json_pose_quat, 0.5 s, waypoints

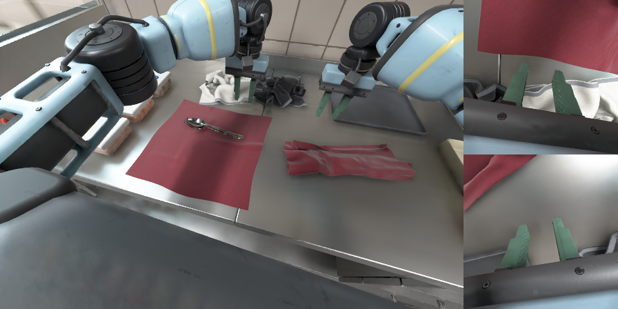R 643 -131 64, -8 2 -100, 0 100 2, 33. L 648 122 62, -9 0 -100, 1 100 0, 33. Base. Head 17 54. Camera 193 21 393, 56 17 -81, 30 -95 0
{"right": {"position": [0.643, -0.131, 0.064], "rotation": [0.040, 0.000, -0.999, -0.008], "gripper": 0.033}, "left": {"position": [0.648, 0.122, 0.062], "rotation": [0.047, -0.005, -0.999, 0.001], "gripper": 0.033}, "base": [0.000, 0.000, 0.000], "head": [0.302, 0.949]}

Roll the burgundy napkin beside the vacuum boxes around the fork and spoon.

{"right": {"position": [0.643, -0.130, 0.064]}, "left": {"position": [0.648, 0.123, 0.061]}, "base": [-0.002, 0.081, -0.005]}
